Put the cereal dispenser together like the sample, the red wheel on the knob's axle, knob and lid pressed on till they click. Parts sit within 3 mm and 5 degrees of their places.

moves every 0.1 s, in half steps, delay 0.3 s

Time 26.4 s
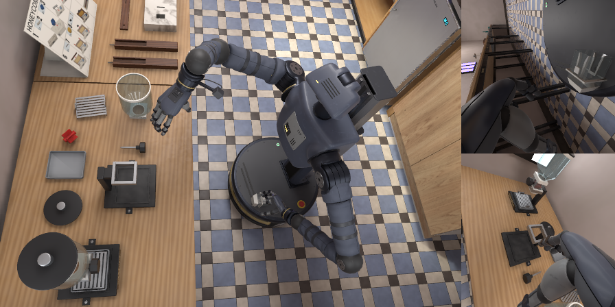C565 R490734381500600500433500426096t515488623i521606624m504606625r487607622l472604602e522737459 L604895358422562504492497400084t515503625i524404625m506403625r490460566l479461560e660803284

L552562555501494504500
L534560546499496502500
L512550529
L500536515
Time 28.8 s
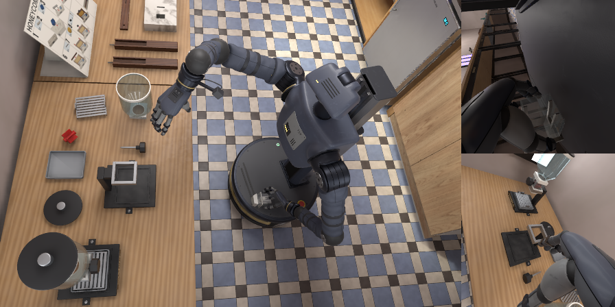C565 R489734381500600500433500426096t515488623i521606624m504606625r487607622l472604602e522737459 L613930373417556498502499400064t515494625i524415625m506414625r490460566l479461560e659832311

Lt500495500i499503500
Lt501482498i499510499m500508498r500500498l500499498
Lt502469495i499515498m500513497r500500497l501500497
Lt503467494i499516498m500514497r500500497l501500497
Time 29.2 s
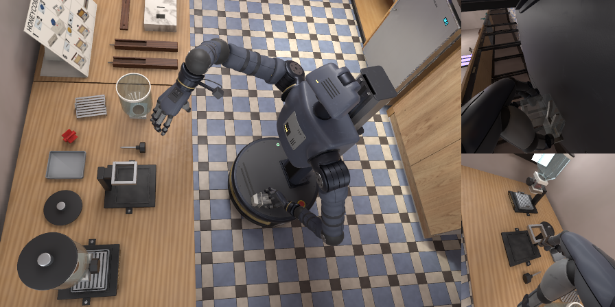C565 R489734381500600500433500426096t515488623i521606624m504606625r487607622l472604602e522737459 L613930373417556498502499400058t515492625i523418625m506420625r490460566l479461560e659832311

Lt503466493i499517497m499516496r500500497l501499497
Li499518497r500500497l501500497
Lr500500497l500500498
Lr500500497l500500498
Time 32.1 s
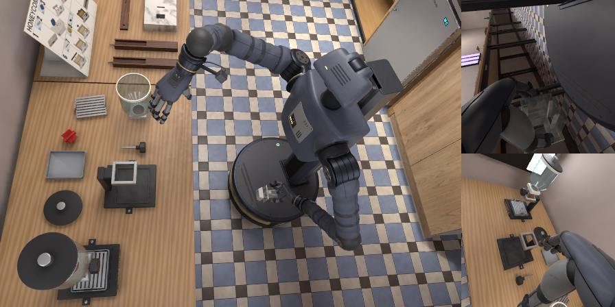C565 R489713381500600500433500426096t515488623i521606624m504606625r487607622l472604602e523716458 L613897373418556498502499400054t515489625i524420625m507420625r490457556l478459551e664804303

R499456502e500458500 L500456500e500456500
R500454500e501456498 L500454500e501456498
R500458500e500458500 L500458500e500458500
R500458500e500458500 L500458500e500458500
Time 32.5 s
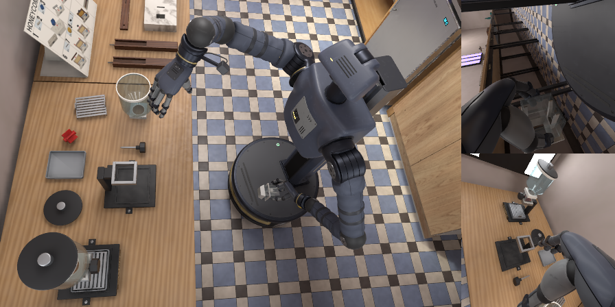C565 R489703382500600500433500426096t515488623i521606624m504606625r487607622l472604602e523707458 L613888373417556498502499400054t515489625i524420625m507420625r490457556l478459551e664795303

R500460500e499460502 L500460500e499460502
R500458500e500458500 L500458500e500458500
R502458501e500458500 L500456500e500458500
R502458501e500458500 L500456500e500458500
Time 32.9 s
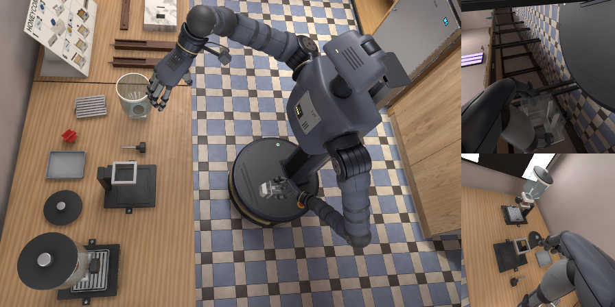C565 R489694381500600500433500426096t515488623i521606624m504606625r487607622l472604602e523697458 L613879373418557498502499400054t515489625i524420625m507420625r490457556l478459551e664786303

R500458500e500458500 L500458500e500458500
R500460500e499460502 L500460500e499460502
R500458500e500458500 L500458500e500458500
R500458500e500458500 L500458500e500460500
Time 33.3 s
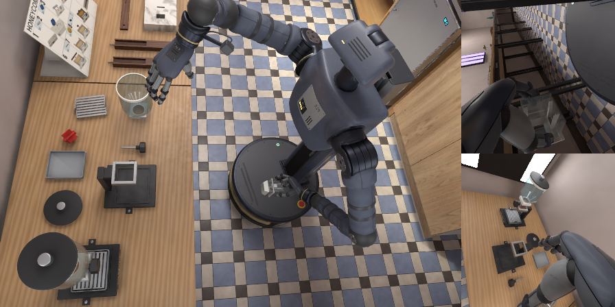C565 R489685381500600500433500426096t515488623i521606624m504606625r487607622l472604602e523688458 L613870373418557498502499400054t515489625i524420625m507420625r490457556l478459551e664777303

R500460500e500460500 L502460501e500460500
R500462500e499462502 L502462501e499462502
R500462500e499462502 L500462500e498462501
R499468502e497466503 L500468500e496464505
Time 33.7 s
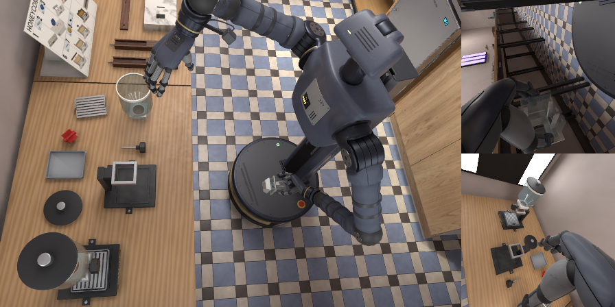C565 R489676381500600500433500426096t515488623i521606624m504606625r487607622l472604602e523679458 L613861373418557498502499400054t515489625i524420625m507420625r490457556l478459551e664768303

R499478502e496474505 L500476500e496474505
R500488500e499486504 L498486501e497486503
hold
R500498500 L500498500
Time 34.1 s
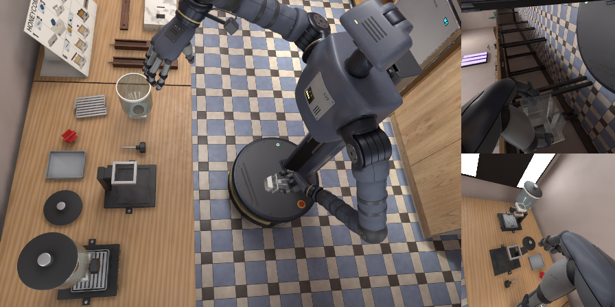C565 R489670381500600500433500426096t515488623i521606624m504606625r487607622l472604602e522672459 L613854373418557498502499400054t515489625i524420625m507420625r490457556l478459551e663761304

hold
hold
hold
L499478489
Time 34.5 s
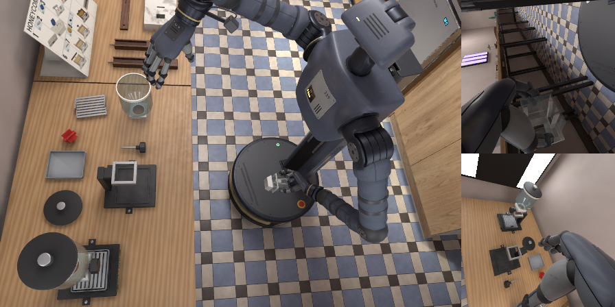C565 R489669381500600500433500426096t515488623i521606624m504606625r487607622l472604602e522672459 L613854373418557498502499400054t515489625i524420625m507420625r490457556l478459551e663760304

L495458474503502497500
L489448445505504489500
L480446419507506483500
L472446406511510476500
L466450406515510471500
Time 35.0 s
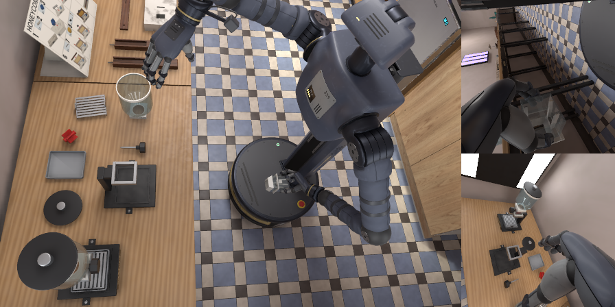C565 R489669382500600500433500426096t515488623i521606624m504606625r487607622l472604602e522672459 L613848370419558499501500400054t515489625i524420625m507420625r490457556l478459551e663753296

L463454416515510471500
L462458426514510473500
L459456434516508474500
L454452438518508474500
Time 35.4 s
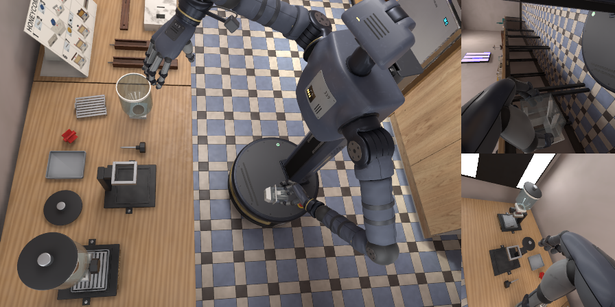C565 R489669381500600500433500426096t515488623i521606624m504606625r487607622l472604602e522672459 L607838350431572510495509401054t515489625i524420625m507420625r490457556l478459551e651735280

L448448445518508474500
L437440452519508470500
L429428460520506468500
L421422470519504466500e471466491
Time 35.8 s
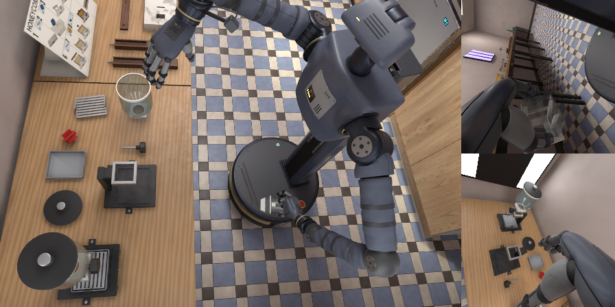C565 R489669381500600500433500426096t515488623i521606624m504606625r487607622l472604602e522672459 L599828337447581523491522403054t515489625i524420625m507420625r490457556l478459551e641722273

L420418482515502465500e468474495
L418416496511500464500e459474496
L417414504507496462500
L421416514503496461500
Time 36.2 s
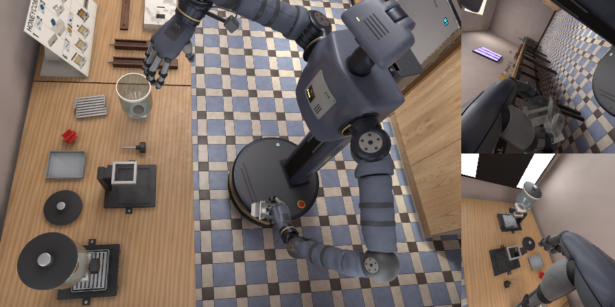C565 R489669381500600500433500426096t515488623i521606624m504606625r487607622l472604602e522672459 L584813330468587537494537407054t515489625i524420625m507420625r490457556l478459551e634714271

L423416521497496461500e445474502
L425418526493496462500
L429420527491498462500
L431422527490498464500
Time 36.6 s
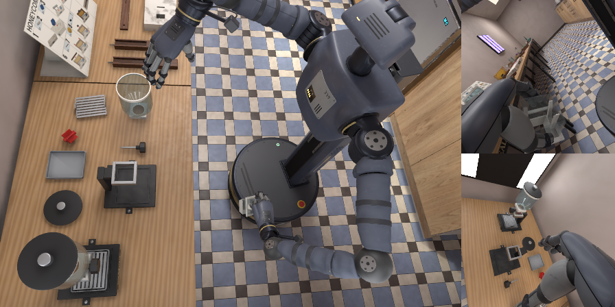C565 R489669381500600500433500426096t515488623i521606624m504606625r487607622l472604602e522672459 L568795331492591540506541409054t515489625i524420625m507421625r490457556l478459551e623708271

L434424530488500463500
L438424534486502462500
L440424534486502464500
L440422532488504465500
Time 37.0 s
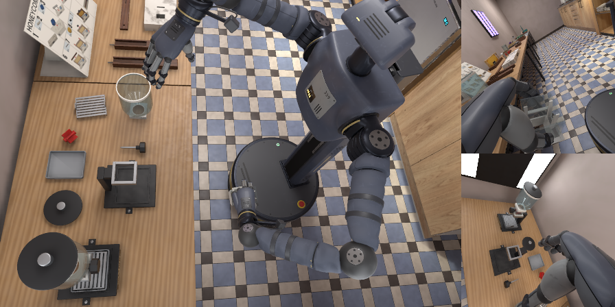C565 R489669381500600500433500426096t515488623i521606624m504606625r487607622l472604602e522672459 L554779337517593533517530406054t515489625i524420625m507420625r490457556l478459551e606700275

L443418531490504464500
L447412532494504465500t504466493
L452410529495504469500e434462560
L463416525496504478500
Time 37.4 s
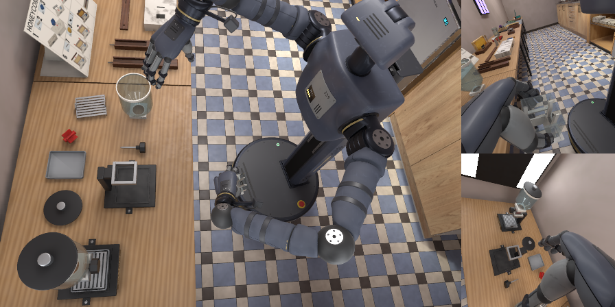C565 R489669381500600500433500426096t515488623i521606624m504606625r487607622l472604602e522672459 L543764342540588524521517404054t515489625i524420625m507420625r490457556l478459551e592692282

L476426516498504487500
L489446509500502492500
L494464505
L498482499
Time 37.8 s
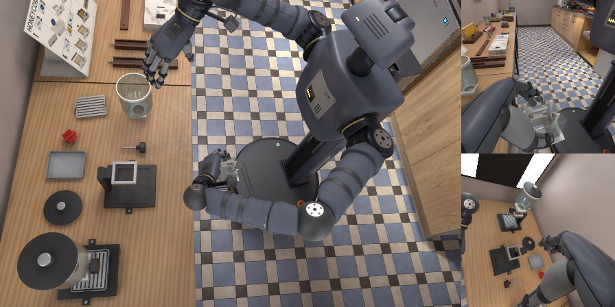C565 R489669382500600500433500426096t515488623i521606624m504606625r487607622l472604602e522672459 L533743349560578519520508402054t516489625i524420625m507421625r490457556l478459551e577683295

hold
hold
hold
B503500499
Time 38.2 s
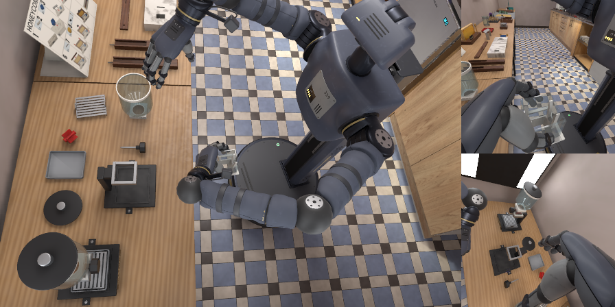C565 R489669381500600500433500426096t515488623i521606624m504606625r487607622l472604602e522672459 L532736349562576519520508402054t516489625i524420625m507421625r490457556l478459551e576682296

B511500497
R498500499 B523500493
B534500489
L490504499499500498500 B544499486
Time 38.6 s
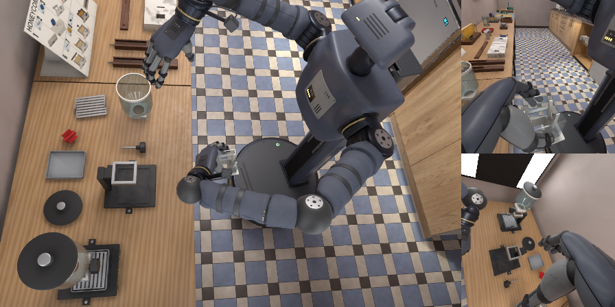C565 R489669382499600500433500426096t515488623i521606624m504606625r487607622l472604602e521672459 L531736349562576519520508402054t516489625i524420625m507421625r490457556l478459551e574682296

L492504500 B552499484
B558499484
Lt502466493m499515497 B561499484
B562499482
